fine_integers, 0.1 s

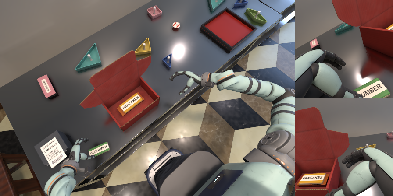R 427 -211 189, 21 79 -57, 97 -25 0, 69, tips 12 -2 105, 18 80 105, 3 80 105. L 474 265 85, -3 -41 -91, -98 19 -6, 67, tips 13 1 105, 17 -79 105, 4 -79 105. Base. Camera 255 93 826, 30 -24 -92, -63 -77 -1
42715,-21144,18926,-18798,-14489,-9768,6916,1235,-190,10470,1803,7955,10508,321,8015,10520,47382,26492,8475,17796,-21892,4411,6701,1308,50,10489,1719,-7922,10538,374,-7900,10528,0,0,0

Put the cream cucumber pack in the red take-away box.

42721,-21157,18919,-18796,-14480,-9773,6915,1245,-226,10470,1809,7968,10508,310,8087,10545,46040,30374,7514,17318,-22198,4322,6707,1315,41,10492,1715,-7940,10536,377,-7918,10529,4,1,0
